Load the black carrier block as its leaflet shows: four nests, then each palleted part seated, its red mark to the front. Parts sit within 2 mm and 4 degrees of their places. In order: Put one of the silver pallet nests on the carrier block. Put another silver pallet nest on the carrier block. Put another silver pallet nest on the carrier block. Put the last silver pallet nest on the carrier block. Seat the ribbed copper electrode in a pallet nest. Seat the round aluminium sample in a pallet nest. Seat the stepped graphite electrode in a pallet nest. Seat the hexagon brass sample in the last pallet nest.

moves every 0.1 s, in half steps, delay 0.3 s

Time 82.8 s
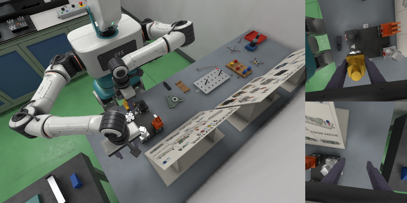C557 R466662292500600500420500441066e393609301 L458671351500600501558500419051e523591388

L500534498e498514494
L500512498
hold
hold
L502494500
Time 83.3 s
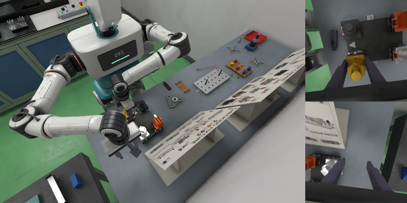C557 R466662292500600500420500441066e393609301 L456686350500600500559500419051e521598384

L502498498500498500500
L502504498
L500504500
L500504500
L500502500
L500502500
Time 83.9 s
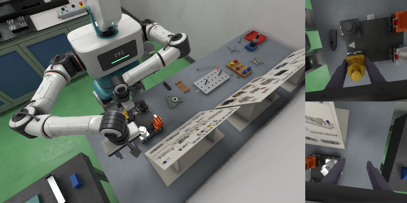C557 R466662292500600500420500441066e393609301 L457688350500600500560500420051e521599384

L498502500
L498504502
hold
hold
hold
L500502502
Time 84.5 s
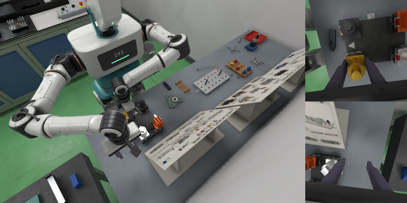C557 R466662292500600500420500441066e393609301 L457689350500600500560500420051e521600383

L498500502
hold
L498502504
L498506504
L498508504
L498512504
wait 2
L498506504
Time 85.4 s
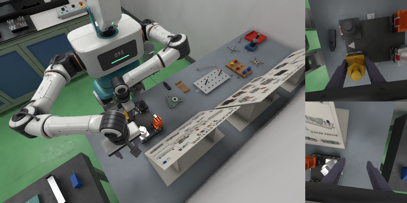C557 R466662292500600499420500441066e393609301 L457689350500600499560500420051e521600383

L498498504
L498492504
L498484502
hold
hold
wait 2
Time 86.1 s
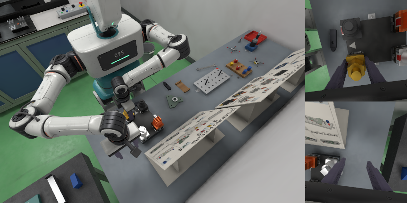C557 R466662292500600500420500441066e393609301 L456689351500600500560500420051e521600383

hold
L500496498
L500500498
L500502500
L500502502
L500502502
hold
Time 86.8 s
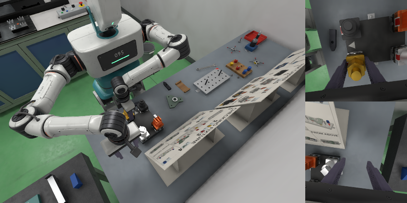C557 R466662292500600500420500441066e393609301 L456689350500600500560500420051e521600383

hold
L500502500500500500515
hold
hold
hold
hold
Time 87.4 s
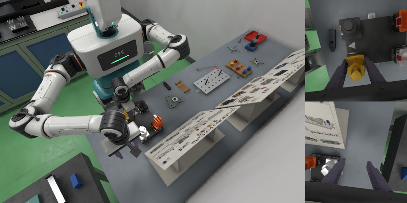C557 R466662292500600500420500441066e393609301 L456690350499600500560500420051e521601383

hold
hold
L500486500
L500466500
L500438500
L502416504
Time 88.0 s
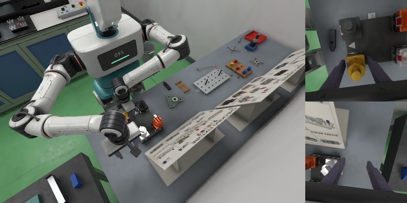C557 R466662292500600500420500441066e393609301 L456689350499600500560500420066e521600383

L510406516
L519408533
L532418557
L542428575
L548438587
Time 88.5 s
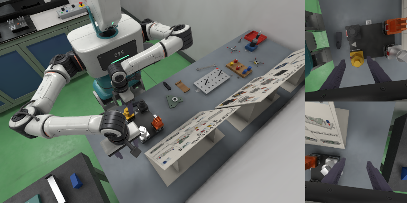C557 R466662292500600500420500441066e393609301 L459667354499600499560500420066e525589390

L549448589e552470573
L542460577
L534476559
L519498535
L508514516
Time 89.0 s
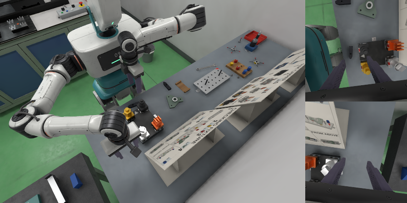C557 R466662292500600500420500441066e393609301 L471651376499600499560499420066e539581409

hold
L500504500
hold
hold
hold
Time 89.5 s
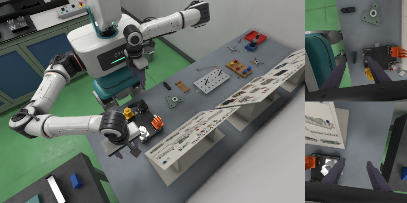C557 R466662292500600500420500441066e393609301 L473652381500600500560500420066e542582412

hold
hold
hold
hold
hold
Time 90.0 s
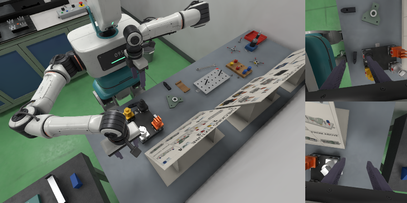C557 R466662292500600500420500441066e393609301 L473652381500600500560500420066e542582412

hold
hold
hold
hold
hold
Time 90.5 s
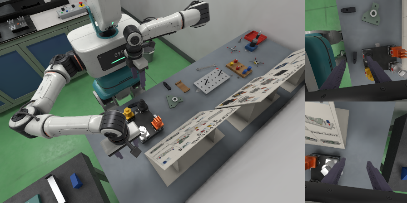C557 R466662292500600500420500441066e393609301 L473652381500600500560500420066e542582412

done
